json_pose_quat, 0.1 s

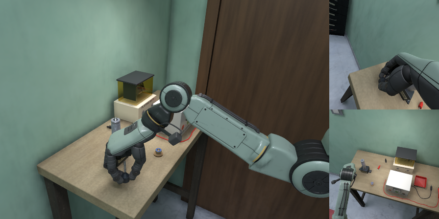R 671 185 40, 0 0 -100, 80 60 0, 11, tips 19 40 149, 31 70 150, 8 70 150, -13 52 68. Camera 359 542 484, 44 -77 -45, -85 -52 6
{"arm": {"position": [0.671, 0.185, 0.040], "rotation": [0.000, 0.445, 0.896, -0.001], "gripper": 0.011, "thumb": [0.019, 0.040, 0.149], "index": [0.031, 0.070, 0.150], "middle": [0.008, 0.070, 0.150], "ring": [-0.013, 0.052, 0.068]}}

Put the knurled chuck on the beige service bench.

{"arm": {"position": [0.670, 0.187, 0.025], "rotation": [-0.001, 0.452, 0.892, -0.001], "gripper": 0.000, "thumb": [0.020, 0.055, 0.144], "index": [0.029, 0.061, 0.147], "middle": [0.008, 0.064, 0.147], "ring": [-0.013, 0.051, 0.068]}}
